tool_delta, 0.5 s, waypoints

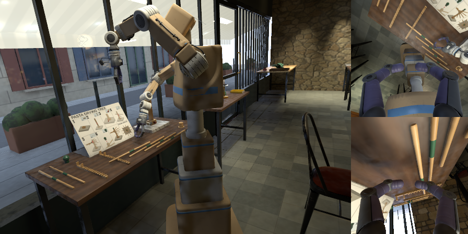R -307 522 1358, -27 85 -46, 62 -21 -76, 22, tips 0 -20 130, 0 19 130. L -312 123 1131, 0 100 0, -5 0 100, 22, tips 0 20 130, 0 -19 130. Base. Camera 582, -2 28 96, 100 8 0

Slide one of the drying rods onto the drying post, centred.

R463545548479505474501t500501500i500500500 L500500500500500500501t500500499i500500500
